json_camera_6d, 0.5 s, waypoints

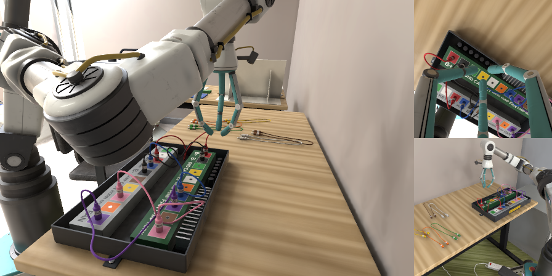R 26 -21 609, -2 91 41, -18 40 -90, 22, tips 0 -17 199, 15 9 200, -15 9 200. Base. Camera 346, 2 -93 -36
{"arm": {"position": [0.026, -0.021, 0.609], "rotation": [0.984, 0.092, -0.154, -0.178, 0.404, -0.897], "gripper": 0.022, "thumb": [0.000, -0.017, 0.199], "index": [0.015, 0.009, 0.200], "middle": [-0.015, 0.009, 0.200]}, "base": [0.000, 0.000, 0.000]}

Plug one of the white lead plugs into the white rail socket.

{"arm": {"position": [0.105, -0.077, 0.774], "rotation": [0.956, 0.130, -0.263, -0.293, 0.368, -0.882], "gripper": 0.022, "thumb": [0.000, -0.017, 0.199], "index": [0.015, 0.009, 0.200], "middle": [-0.015, 0.009, 0.199]}, "base": [0.000, 0.000, 0.000]}
